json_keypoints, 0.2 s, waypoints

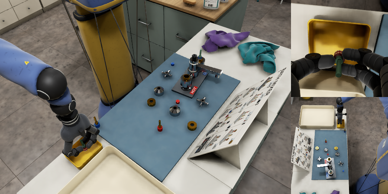R 618 -581 62, 0 0 -100, -19 98 0, 9, tips 0 -19 159, 15 13 160, -15 12 160. Camera 1189 -670 885, -54 39 -74, 64 76 -7
{"arm": {"points": [617.8, -580.5, 181.7, 620.5, -595.0, 61.8, 614.8, -566.2, 61.7], "thumb": [0.0, -19.3, 159.0], "index": [15.2, 13.5, 160.0], "middle": [-15.2, 11.6, 159.9]}}

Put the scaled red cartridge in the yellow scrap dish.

{"arm": {"points": [617.7, -583.5, 180.9, 619.0, -593.2, 60.9, 615.4, -573.5, 60.9], "thumb": [0.0, -14.2, 155.9], "index": [15.2, 7.5, 156.4], "middle": [-15.2, 9.6, 159.0]}}
